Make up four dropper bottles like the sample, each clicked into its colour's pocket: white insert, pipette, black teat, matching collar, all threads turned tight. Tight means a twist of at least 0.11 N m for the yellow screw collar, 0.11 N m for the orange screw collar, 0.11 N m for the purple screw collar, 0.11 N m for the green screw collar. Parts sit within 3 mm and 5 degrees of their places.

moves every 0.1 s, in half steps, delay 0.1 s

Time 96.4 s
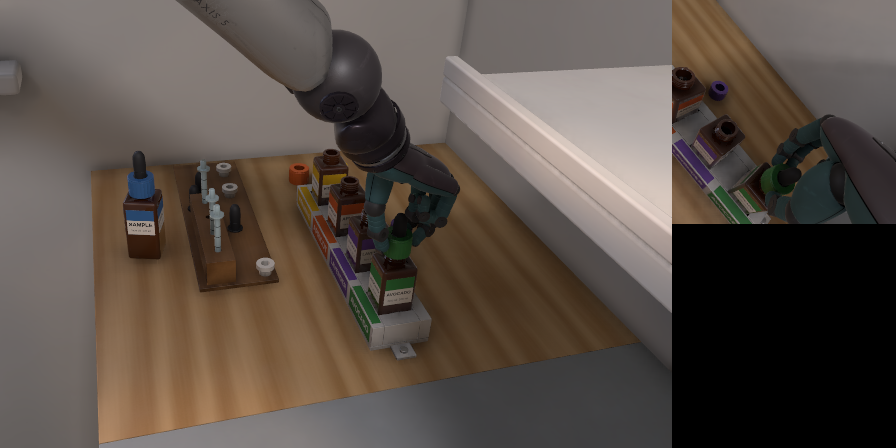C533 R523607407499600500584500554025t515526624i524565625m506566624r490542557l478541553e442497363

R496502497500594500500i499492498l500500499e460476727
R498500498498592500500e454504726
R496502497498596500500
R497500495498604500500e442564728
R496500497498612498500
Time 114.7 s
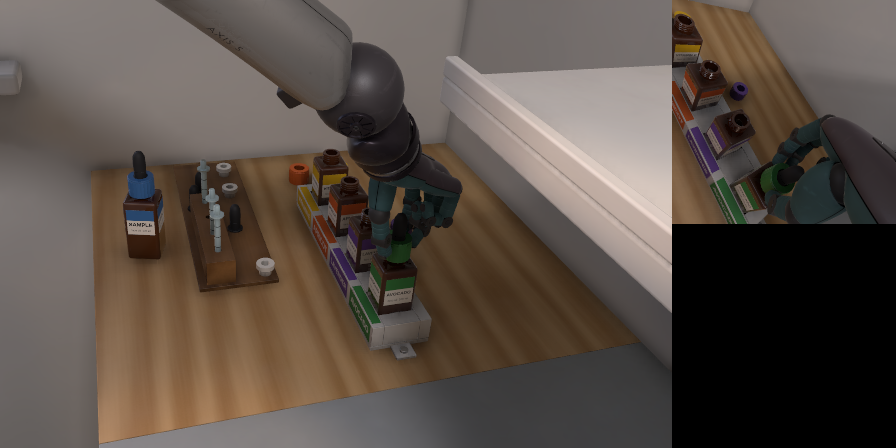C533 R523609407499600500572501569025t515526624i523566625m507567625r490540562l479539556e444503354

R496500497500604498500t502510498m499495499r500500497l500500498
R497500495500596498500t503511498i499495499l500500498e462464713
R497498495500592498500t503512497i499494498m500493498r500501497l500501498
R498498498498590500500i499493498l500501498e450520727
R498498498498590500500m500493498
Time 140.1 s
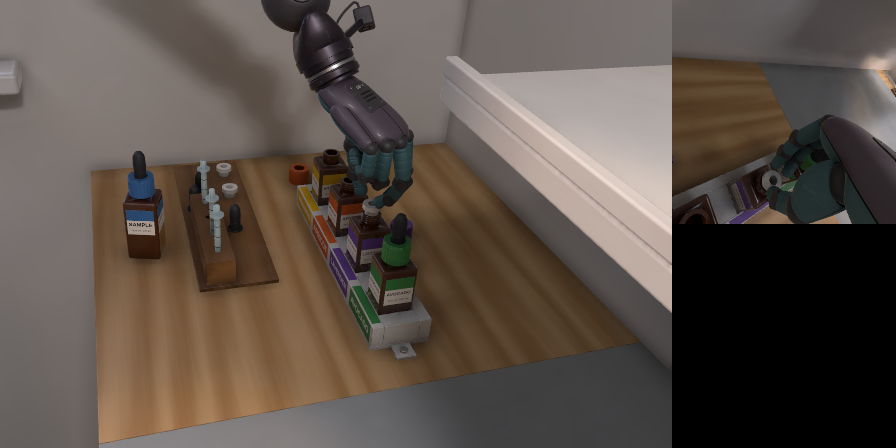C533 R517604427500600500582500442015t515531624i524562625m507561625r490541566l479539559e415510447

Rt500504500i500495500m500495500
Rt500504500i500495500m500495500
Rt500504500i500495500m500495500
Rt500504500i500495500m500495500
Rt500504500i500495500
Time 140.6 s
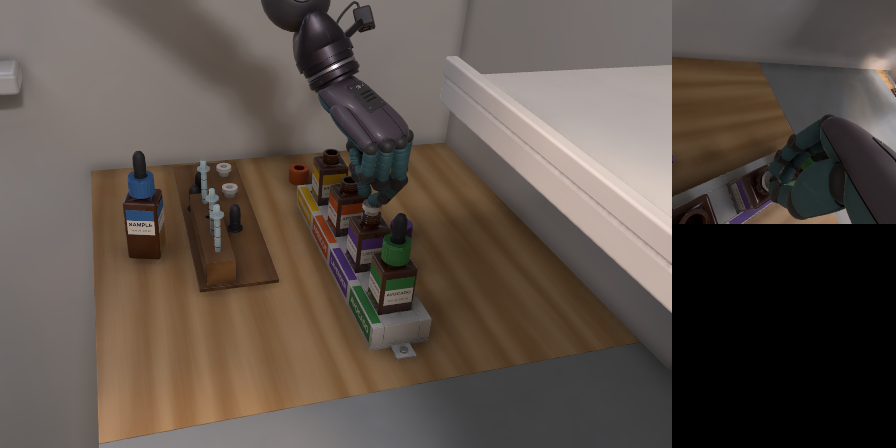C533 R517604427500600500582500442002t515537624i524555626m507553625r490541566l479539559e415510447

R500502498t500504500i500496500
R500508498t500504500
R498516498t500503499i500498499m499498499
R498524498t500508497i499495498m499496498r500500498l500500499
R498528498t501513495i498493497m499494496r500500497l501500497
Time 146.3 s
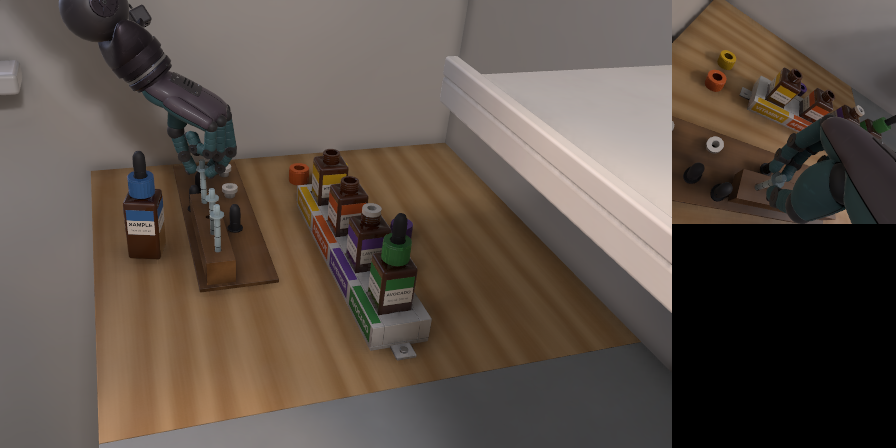C533 R462614455500600500600499504011t515531625i524558625m506557626r490540566l479539560e380493446

Rt500507498i499497499m500497499l501500497
Ri500496499m500496499r500500497l501500498
hold
Rr500500497l500501498
hold
R501492496
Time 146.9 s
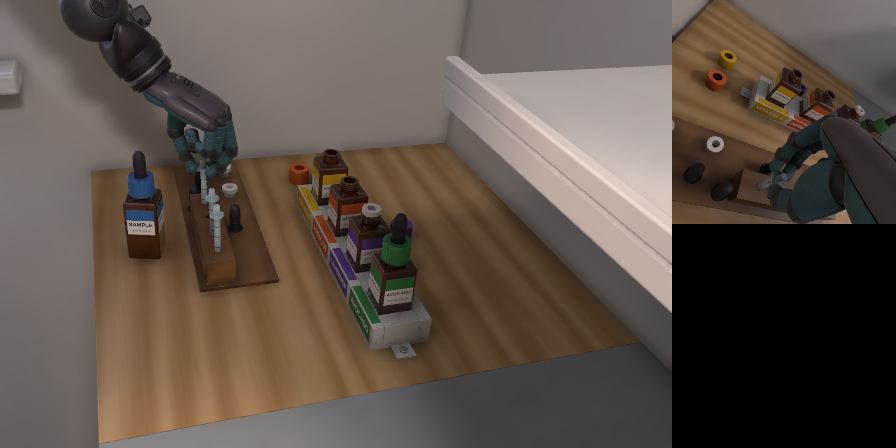C533 R462614455500600500600500504010t515533624i524558625m506558625r491540561l479540555e380493446

R501482496t501506499r499501499
R501466496
R500452498
R500442498
R500436498
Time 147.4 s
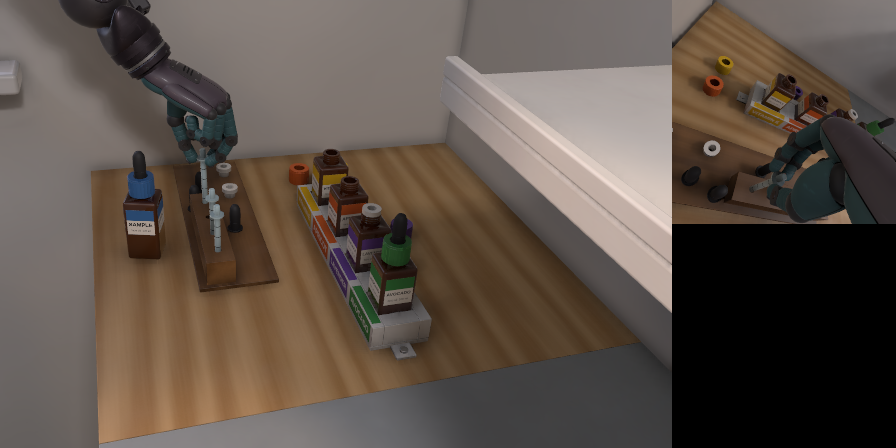C533 R462609455500600500600500504010t515533625i524558625m506558625r490541560l479540555e379490444

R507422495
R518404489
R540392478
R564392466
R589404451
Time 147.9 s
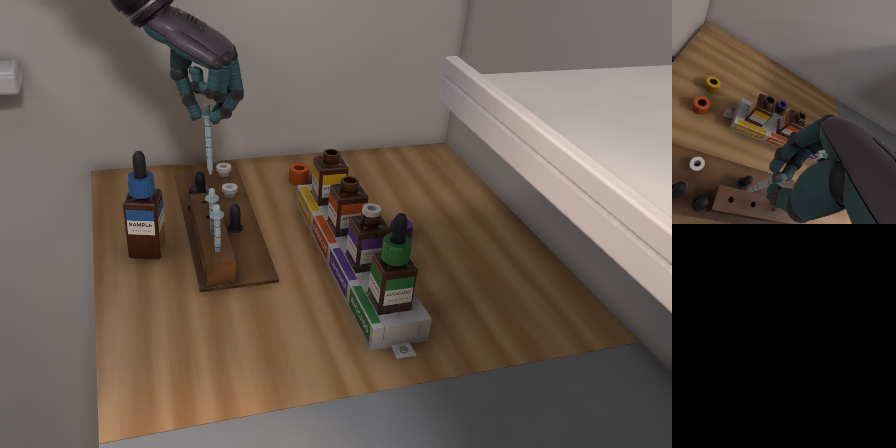C533 R465591453501600500600499504010t515533625i524558625m506558625r490541560l479540555e374481435

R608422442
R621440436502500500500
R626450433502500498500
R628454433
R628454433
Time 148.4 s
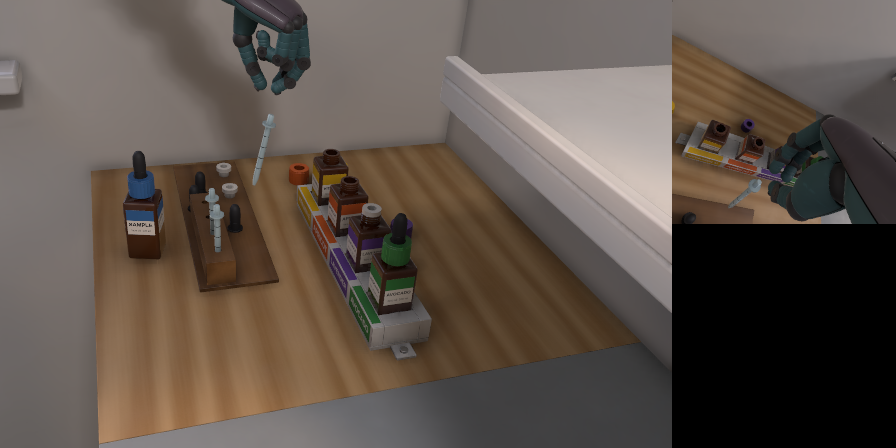C533 R487577442500600501600500504003t516537624i524556624m506555624r490541560l479540555e388474423

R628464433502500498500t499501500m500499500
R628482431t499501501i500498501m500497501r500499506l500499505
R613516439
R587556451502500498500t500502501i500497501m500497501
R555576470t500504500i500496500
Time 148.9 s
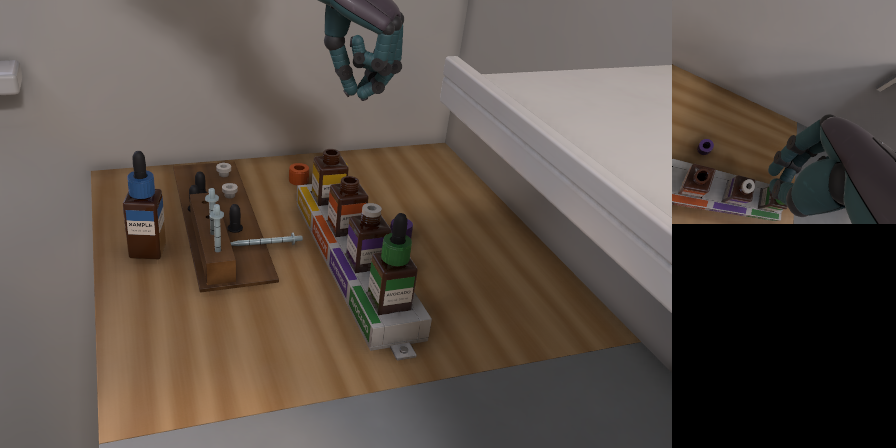C533 R512574429501600502600499504000t515539624i524554625m506552625r490540565l478539559e407476415

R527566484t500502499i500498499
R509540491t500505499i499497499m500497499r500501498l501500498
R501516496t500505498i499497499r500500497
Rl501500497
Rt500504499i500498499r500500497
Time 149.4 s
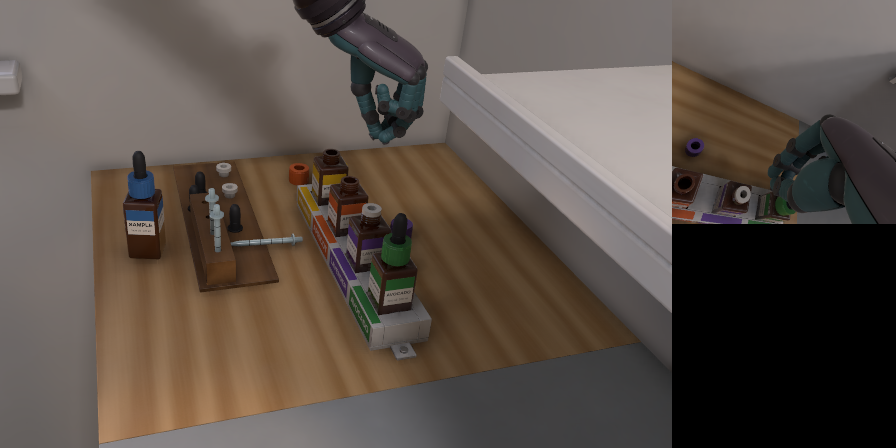C533 R517584426501600502600499504000t515542624i523551625m507551625r490540564l479539558e418481414

Rl500500498
Rt500498501i501507502m499497498
R498498498t499481503i500524504m498489484
Rt499466503i496542502m498487466r500500502l500500501
Rt498459500i493542498m500494457l500500502
Rt501468498i493530496m501502468r500499503
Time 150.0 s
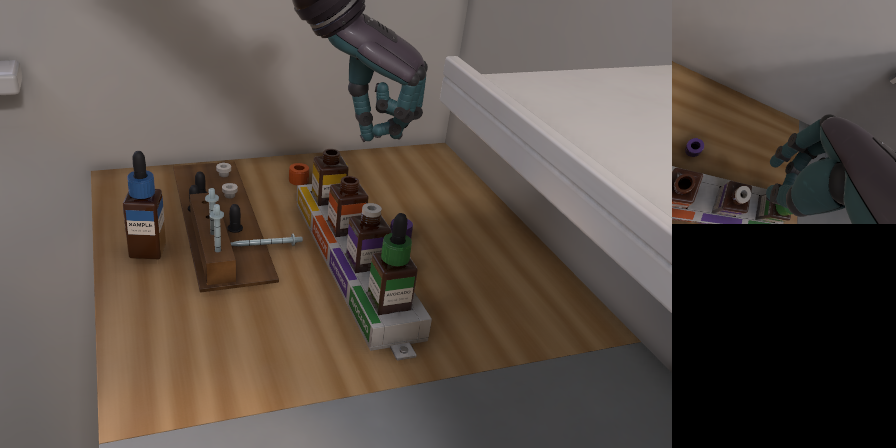C533 R517584426501600502600498504016t514526627i524573629m505539609r490540562l479539556e418481414

Rt501476495i494516495m502506483r500500502l500500502
Rr500500502
Rm500502497l501500502
Rm500501499
R496502501500494500500t500515501i500490500r500500501
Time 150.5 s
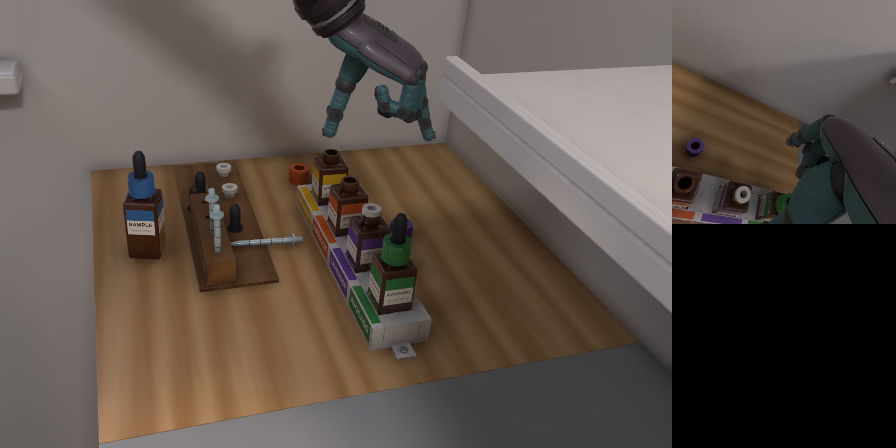C533 R517584426501600502600498504068t515489623i515601625m506543575r490540565l478539559e418481414

R489510504500484500500t500517501i500489500
R483518507500472500500t500516501
R478526511500462500500t500513500i500490499
R475528514500454498500t500514500i500488500
R473530516500452498500t500514500i500487500
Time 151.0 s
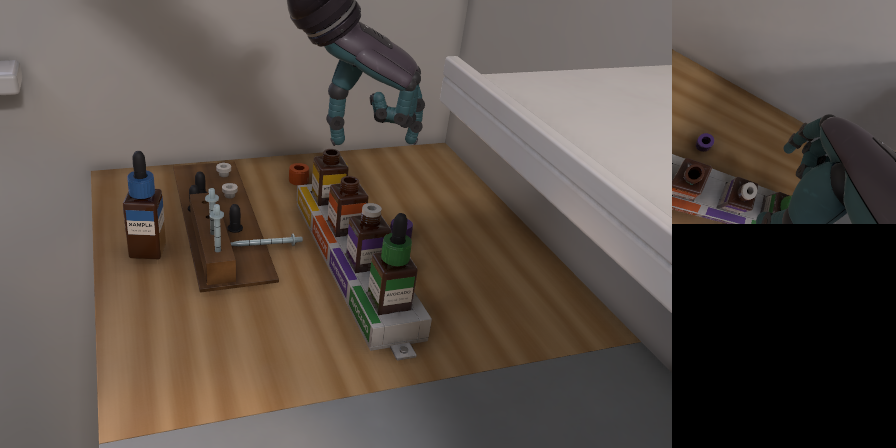C533 R515587427501600502599499516044t515507624i515589625m506544575r490540566l479539560e420480407

R471530518500450498500t500511500i500487500
R471530518500450500500t500509500i500488500
R471532518500450500500t500508500i500488500
R473530518500450500500t500508500i500496500
R471530518500450498500t500503500i500496500
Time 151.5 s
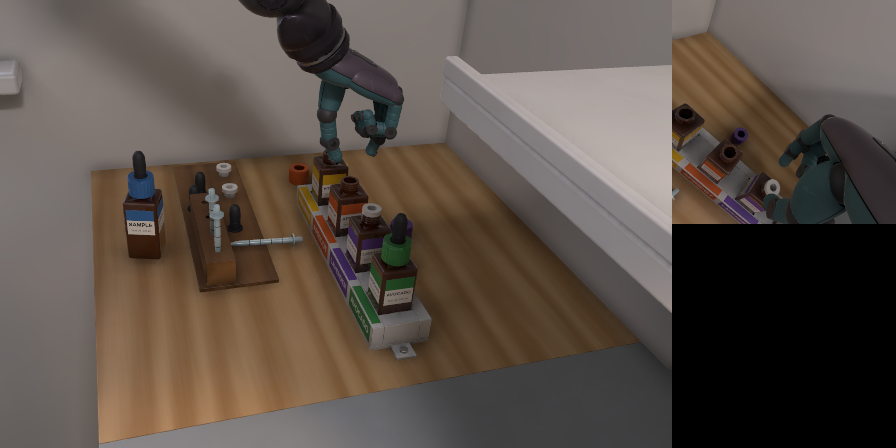C533 R510593431501600502588499548017t515524624i515569625m506544575r490540566l479539560e429481388

R471530518500448498500i499500500
R471532516500448498500t500502499i500494499m500500498r500500499l500500499
R471532516500450500500t500502500i500498500m500500499r500501500l499500500
R471532516500450500500t500504499i500496499r500500499l500500499
R471532518500450500500t500501500i500501500m500500501r500500501l500500501
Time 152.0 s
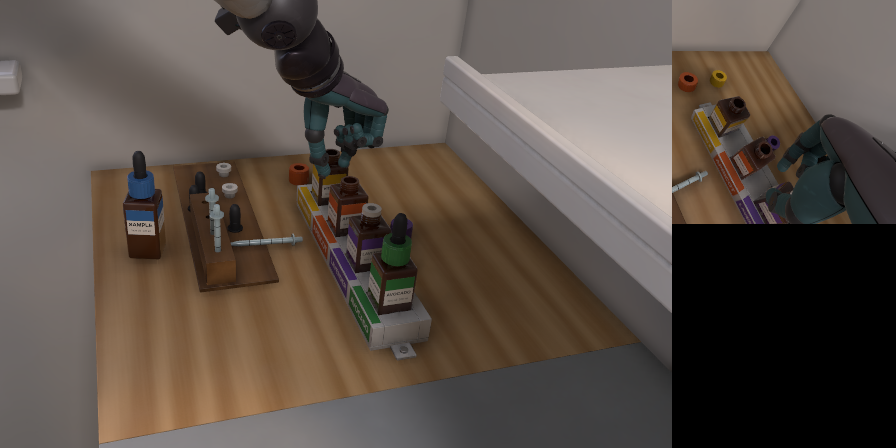C533 R505600435501600501565499576010t515529624i515563625m506544573r490540566l479539559e437489372

R471532518500450500500
R471532518500450500500
R471532518500450500500
R471532516500450500500
R471532518500450500500r500500499
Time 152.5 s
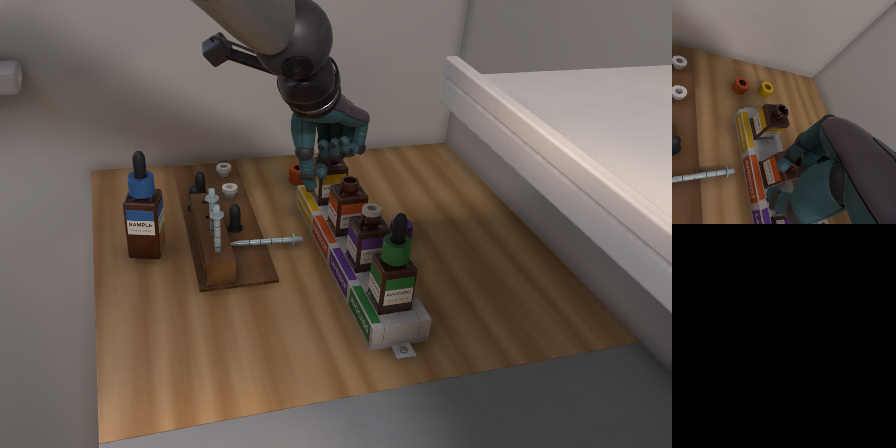C533 R500607438500600500535499594009t515530624i515564625m506544574r490540567l478539560e444499363

R471532516500450500500
R469534515500450500500
R471534516500450500500
R471542518500450500500
R471552518500452500500
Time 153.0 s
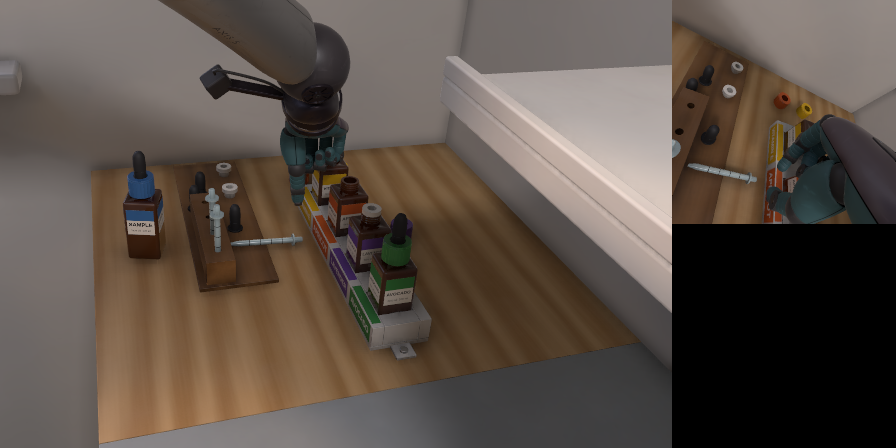C533 R494614442500600500501500600009t515530624i515564625m506544574r490540566l478539560e451510360

R475558514500460500500
R482554509500472500500
R489542504
hold
hold
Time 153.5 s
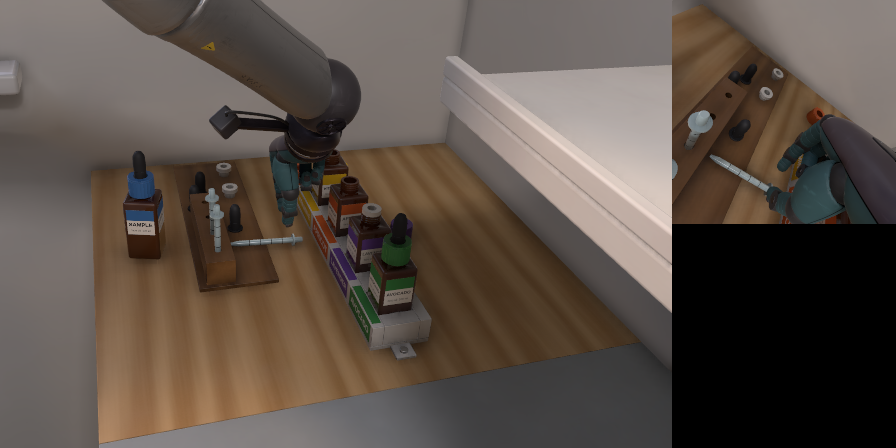C533 R490624445500600500476500597009t515530624i515564625m506544574r490540566l478539560e456521363

hold
R498500500
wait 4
R496498501
hold
hold
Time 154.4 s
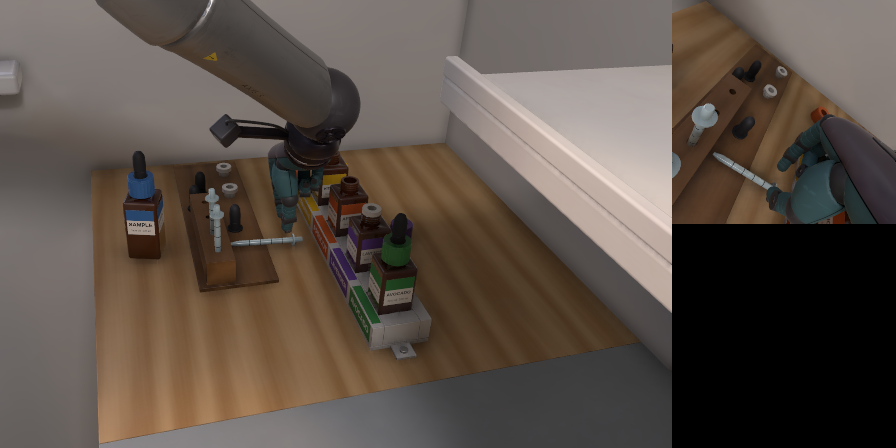C533 R490626445500600500475500597009t515530624i515564625m506544574r490540566l478539560e456523363

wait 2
R498504500
R498510502
R498522502500498500500
R496530501
R496534499
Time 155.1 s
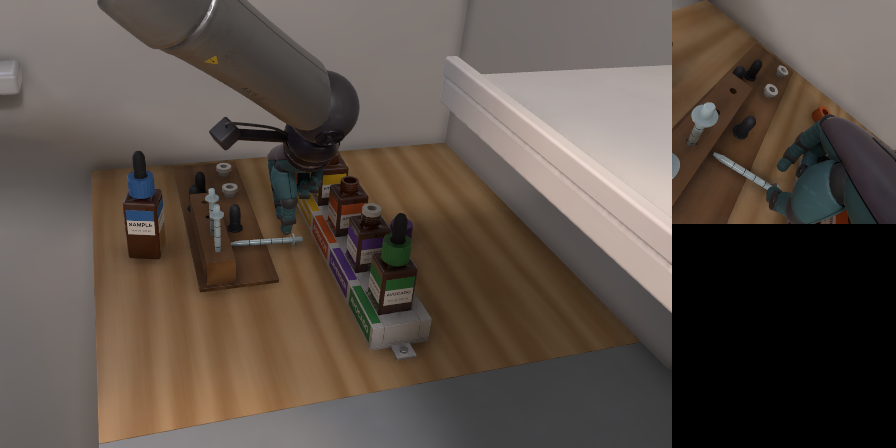C533 R490628445500600500475500597009t515530624i515564625m506544574r490540566l478539560e457524363

R496532499
R498526500
R498522500
hold
hold
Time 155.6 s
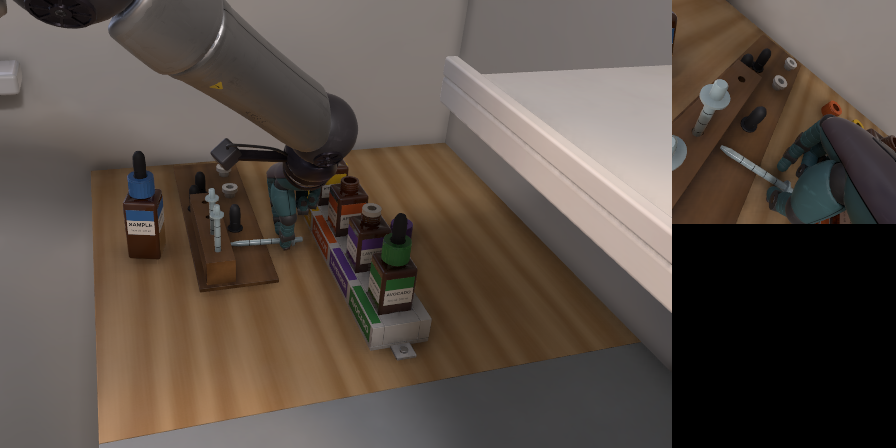C533 R490634445500600500474500597009t515530624i515564625m506544574r490540566l478539560e458528364

hold
Rt500504500i500497500
hold
hold
Rt500503500i500496500
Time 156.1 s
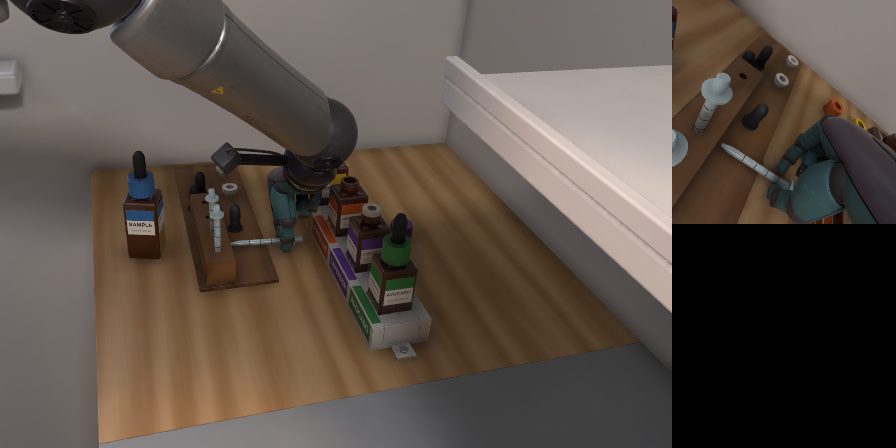C533 R490635445500600500474500597005t515533624i516562625m506544574r490540566l478539560e458529364

Rt500503500
Ri500496500
Rt500503500i501496500
Rt500503500i501496500
Rt500503500i501495500
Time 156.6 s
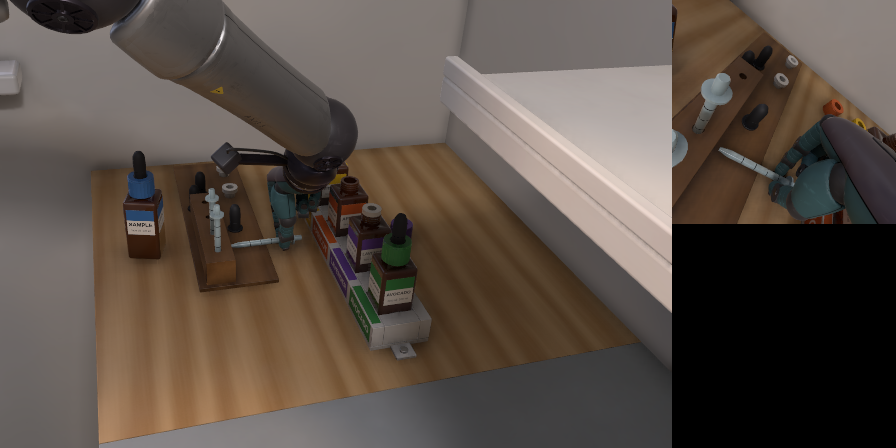C533 R490635445500600500474500597000t515537624i516558625m506544574r490540566l478539560e458529364

Rt500501499i500498499l500500499
Rt500505498i500494497m500500498r500500498l501500498
Rt501506498i501494497m500500497r500500497l501500497
Ri501494498r500500497
Rt501507498m500500497r500500497l501500497
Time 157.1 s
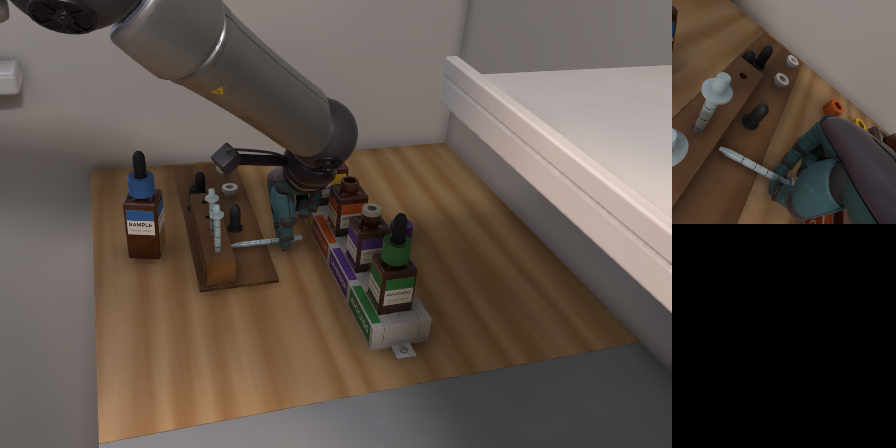C533 R490635445500600500474500597000t515537624i516556625m506544572r490540564l479539558e458529364

Rm500500497r500500497
Rt500506498m500500497r500500497l500500498
Rm500500497r500500497l500500498
hold
Rm500500497r500501498l500501498
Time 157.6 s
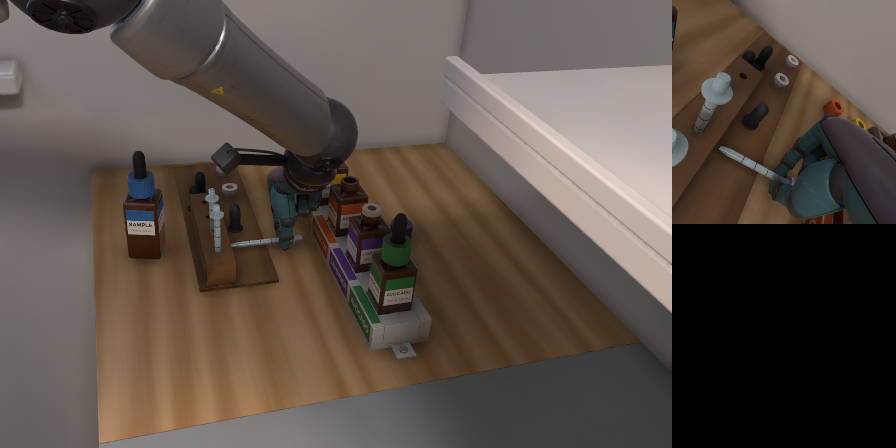C533 R490635445500600500474500597000t515538624i516556625m506544568r490540559l479539554e458529364

hold
hold
R496486499m500500498r499502499l500501499
R496474499
R498464500
R498462500
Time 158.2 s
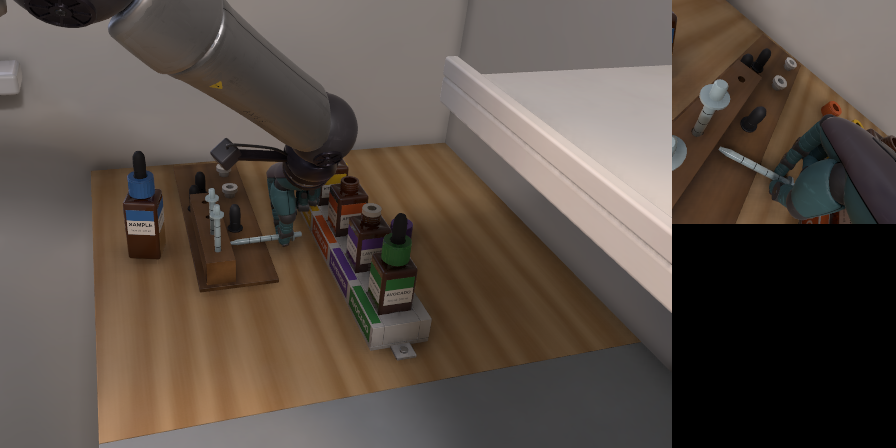C533 R490633445500600500474500597000t515538624i516556625m507544564r490542557l478541552e458528364

R498472500
hold
hold
hold
hold
R496486499
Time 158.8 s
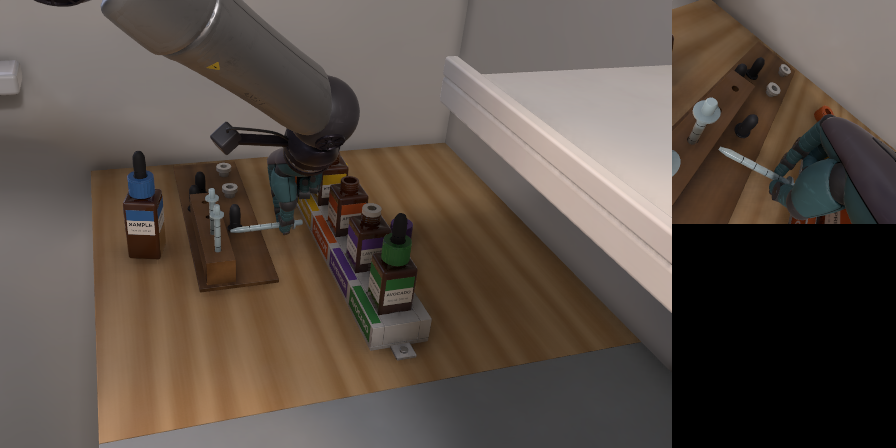C533 R490629445500600500474500597000t515538624i516556625m507544564r490542557l478541552e457524364

R496470499
R496440499
R499414496
R497390483500504500500
R494384463498510498500
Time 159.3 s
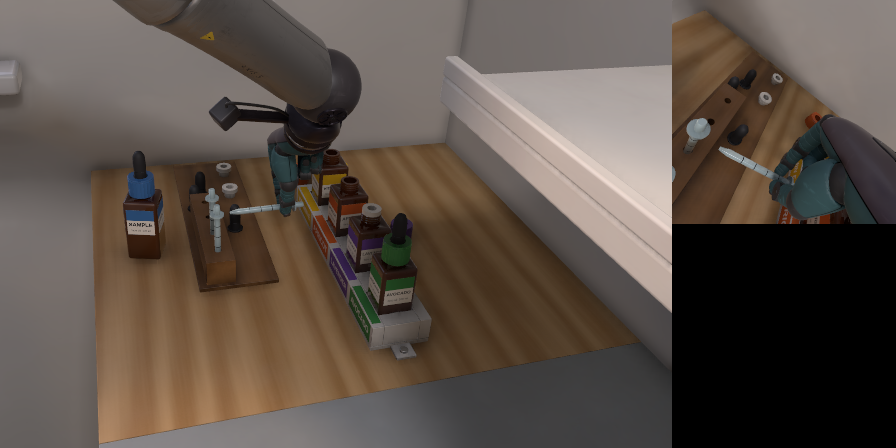C533 R490619445500600500474500597000t515538624i516556625m507544564r490542557l478541552e455519363

R489404427499518496500
R484434398499524496500
R484470374501530496500
R483496364501534494500
R482514361501534494500
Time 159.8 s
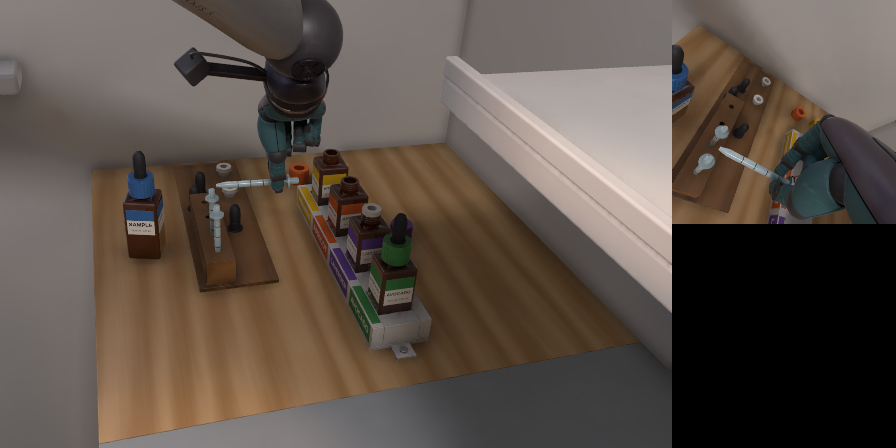C533 R488604428503600500489501599000t515538624i516556625m507544564r490542557l478541552e443503352

R482524361501534494500
R483538368501532494500
R483556376501530494500
R485584400501524496500
R487606427501518496500
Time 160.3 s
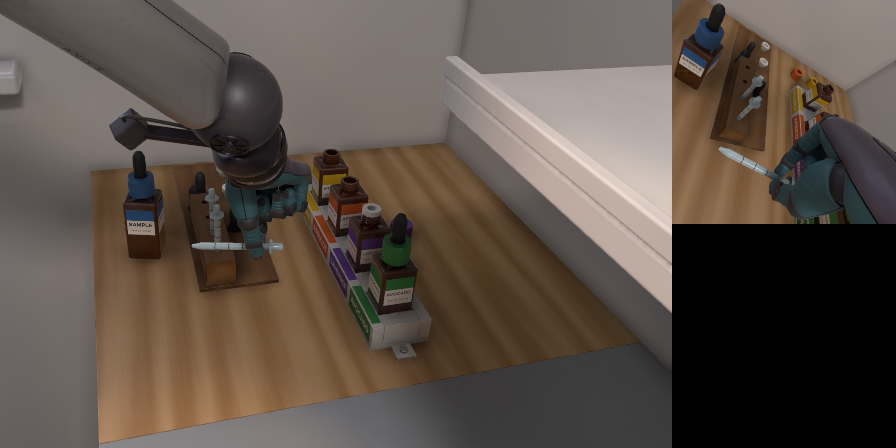C533 R485611402507600500511500599000t515538624i516556625m507544564r490542557l478541552e431501333

R492610458
R495600479498506498500
R497574493
R496552499
R498534500
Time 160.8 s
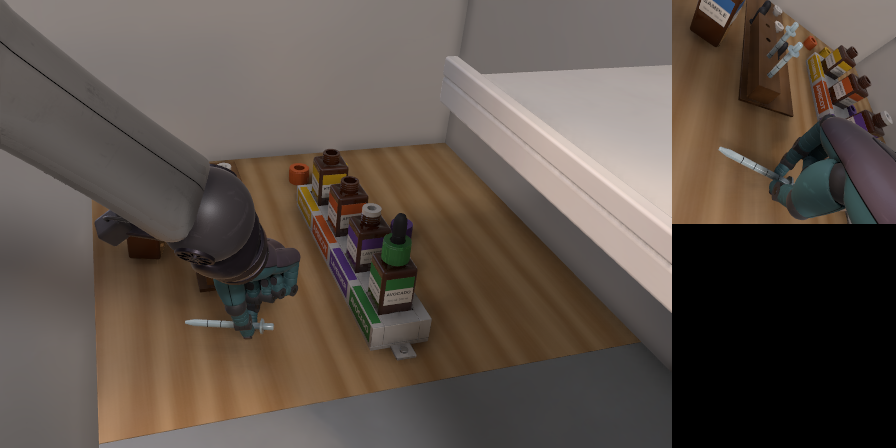C533 R484631394508600499518499598000t515538624i516556625m507544564r490542557l478541552e433515325

R498524500
hold
Rt501504499i500496499
Rt500501500i500499500
R498498502t500499500i500501500
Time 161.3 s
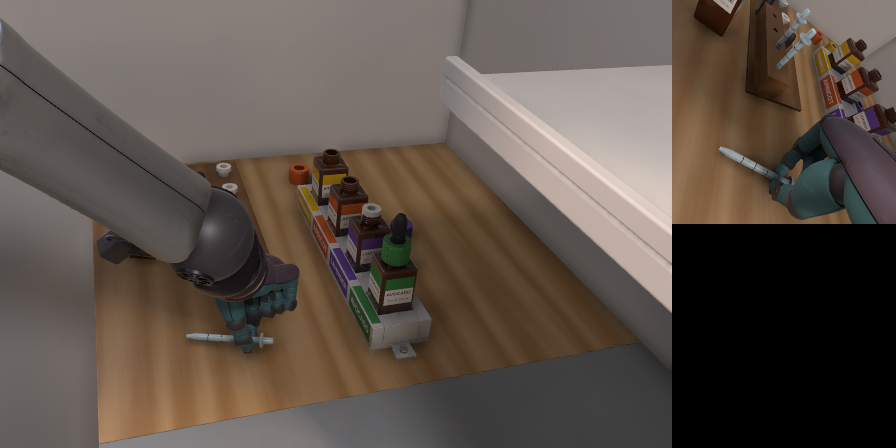C533 R484635394508600499518500598000t515537624i516556625m507544564r490542557l478541552e435518325

Rt500497500i500503500
R498500502t500495500i499505500
Rt500492500i499508500m500498503r500499504l500499503
R498498502502500502500t500494500m500499507
R500496500502500511500i499506500
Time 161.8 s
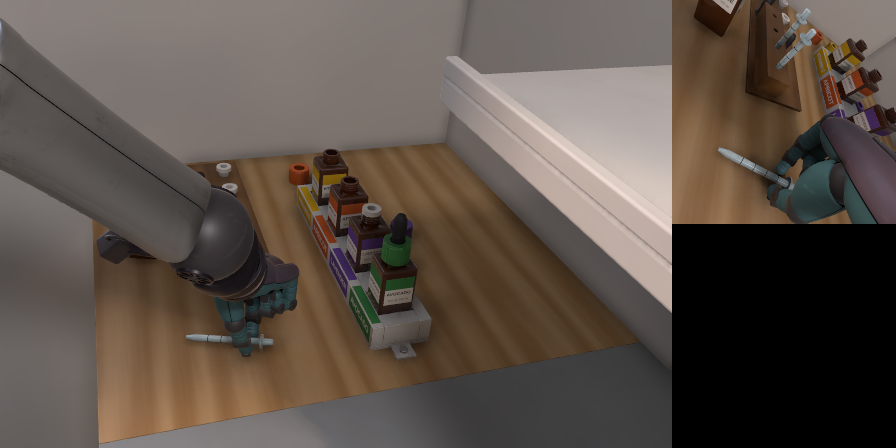C533 R484635394508600499518500598007t515531624i515562625m507543566r490541559l478540554e435518325

R504494501503500519500r500500502l500500502
R506496499505500529500i500501500m500500502r500500502
R508498499506500537500i500499500m500500502r500500502l501500502
R509500497509500544500m500500502r500500502
R510498500509500546500m499500502r500500502l501500502
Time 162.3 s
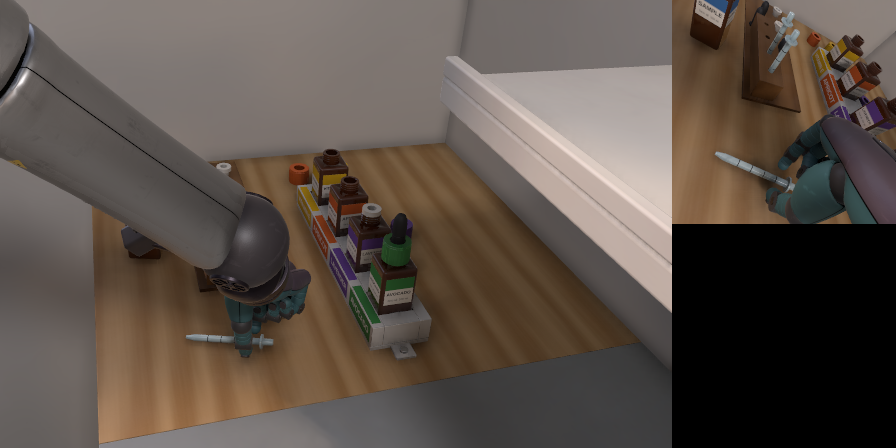C533 R484634394492600502518499598011t515529624i515566625m507543572r490541563l478540557e438520327

R511500498509500548500m499501502r500500502
R510500500509502546500
R508502499507500546500m500501501r500499501l500499501
R506502499507500546500r500499501
R506502499507500544500
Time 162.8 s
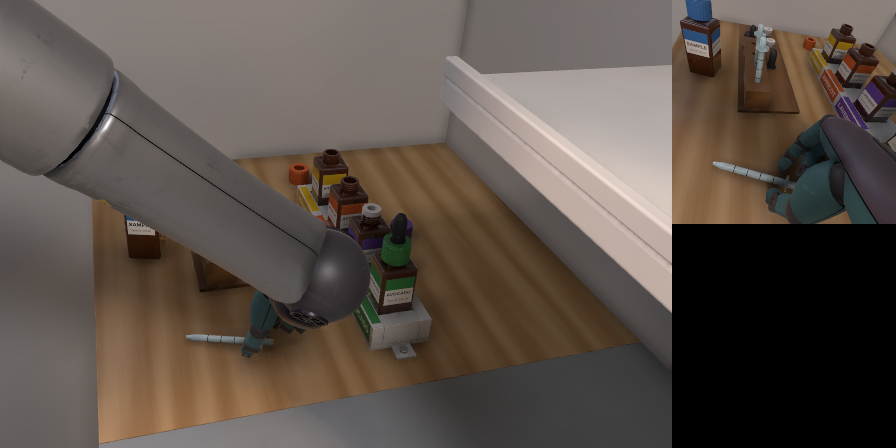C533 R485634394460591509519499598011t515529624i515566625m506543574r490541565l478539559e445528333

R506502499506500537500
R504502499504500525500
hold
R498498500
hold
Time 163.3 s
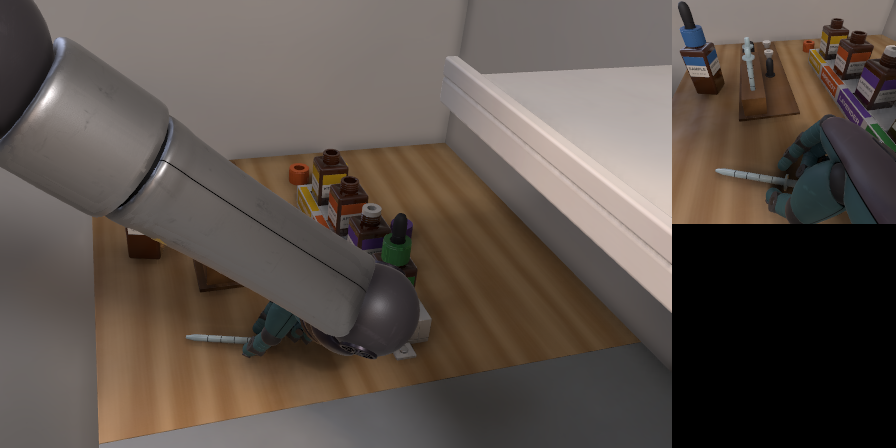C533 R486634394443581512519499598011t515529624i515566625m506543574r490540566l478539559e450537338

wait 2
R498504500500500502500
R498508500501498506500t500504500i500496500
hold
R498504500i501496500
Rt499504500i501495500
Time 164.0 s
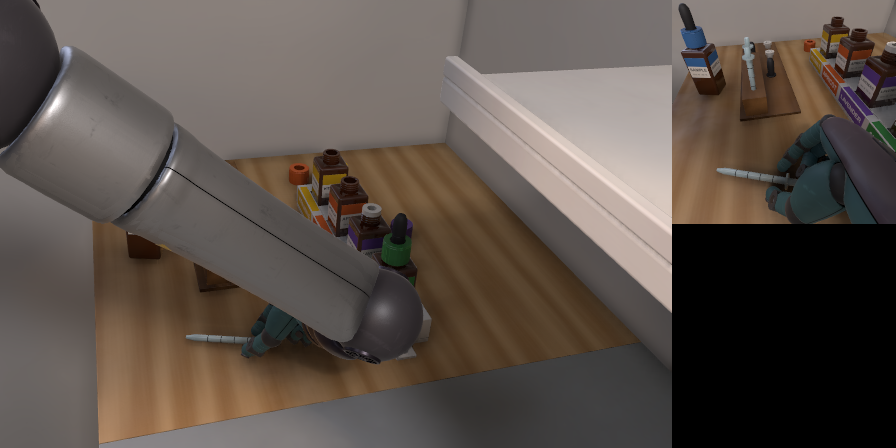C533 R486635394441580512518499598008t516530624i515563625m506544574r490540566l478539559e451539338

hold
Rt499504500i500496500
Rt498504500i500495500
Rt498505500
Rt498505500i500495500
